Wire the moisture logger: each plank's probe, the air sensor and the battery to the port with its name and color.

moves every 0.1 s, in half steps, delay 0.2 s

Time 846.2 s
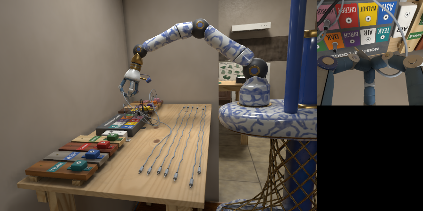C514 R453557538463591480436460435002t500493630i509504633m491504633e554479546

R469516467469518523500
R470526469475516520500
R470538473483512515500
R471552478489508509500
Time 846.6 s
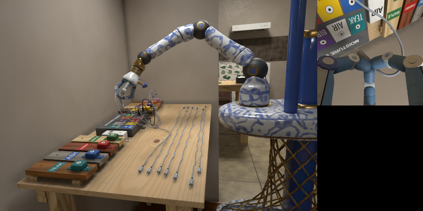C514 R446557529444576466437435458002t500493630i509504633m491504633e556480552

R470560481
R475560485
R481550488
R489538493
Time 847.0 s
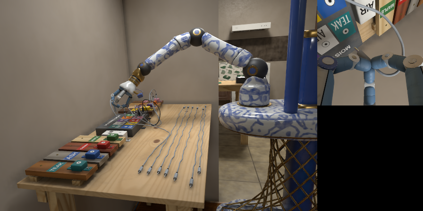C514 R439567524437568463440427468002t500493630i509504633m491504633e550489555

R496522498
hold
hold
hold
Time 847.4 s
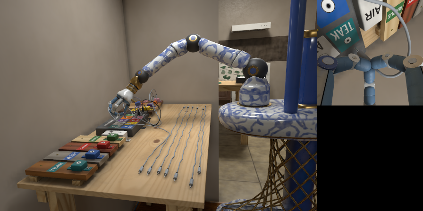C514 R436575522437568463440427468002t500493630i509504633m491504633e546496555

R500502500
hold
R500504500
R507512500496504500500
R513520502492508498500
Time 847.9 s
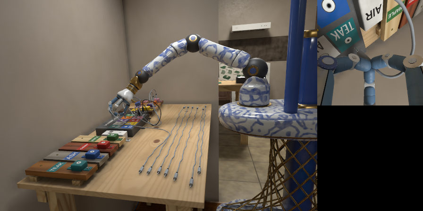C514 R436575522437568463440427468002t500493630i509504633m491504633e546496555

R507520500
R498516501
R494516501
R494514501
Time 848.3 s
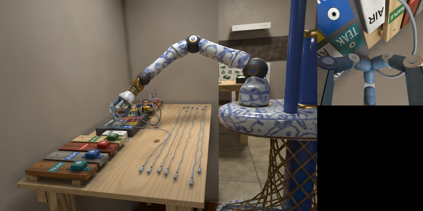C514 R437578522436567463438426473002t500493630i509504633m491504633e547497557

R496510500
R497508499
R500510500
R502510499
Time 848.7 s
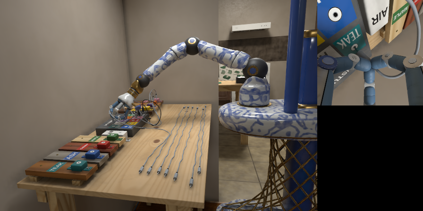C514 R436580522436567463438426473002t500493630i509504633m491504633e546499557

hold
hold
hold
R500508500t500504498i489495492m511495492
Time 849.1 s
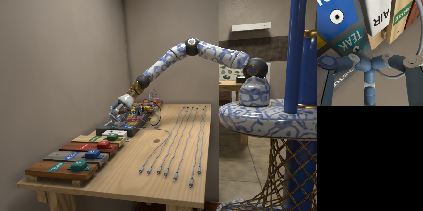C514 R436582522436567463438426473002t500493630i509504633m491504633e545500557

R500512500t500508495i484492487m516492487
R500516500t500508495m516492486
R500520500i483491486m517491486
R500522500
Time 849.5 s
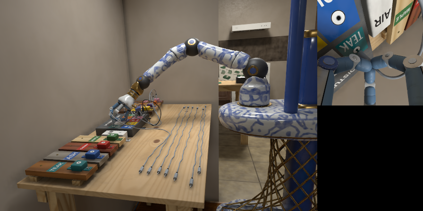C514 R436582522436567463438426473001t500494629i509504633m491505633e545500557

R500526500t500507496
R500530500
R500532500
hold
